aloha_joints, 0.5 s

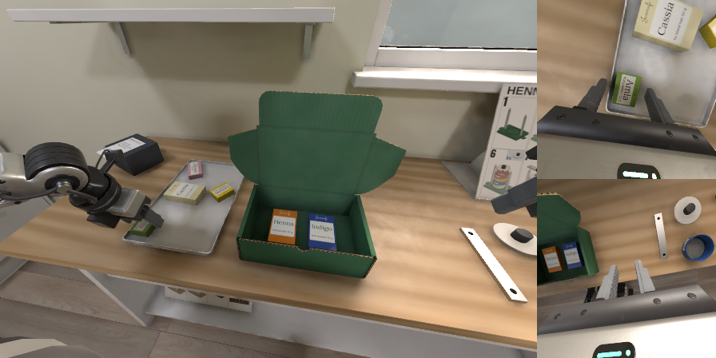R joints 89 57 -58 124 -91 104 54, 403 -208 212, 37 8 -93, 20 -98 0, 30. L joints 80 108 -92 135 -110 64 43, 311 410 31, 34 6 -94, 18 -98 0, 67. Torso joints 275. Base. Head 20 39. Camera 121 30 399, 73 27 -62, 35 -94 0
[1.398, 1.877, -1.606, 2.355, -1.917, 1.123, 0.742, 0.61, 1.547, 0.989, -1.006, 2.172, -1.594, 1.808, 0.934, 0.27, 0.275, 0.000, 0.000, 0.000, 0.357, 0.673]

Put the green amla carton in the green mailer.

[1.398, 1.877, -1.607, 2.355, -1.919, 1.122, 0.743, 0.28, 1.547, 0.989, -1.006, 2.172, -1.594, 1.808, 0.934, 0.27, 0.275, 0.000, 0.000, 0.000, 0.356, 0.673]
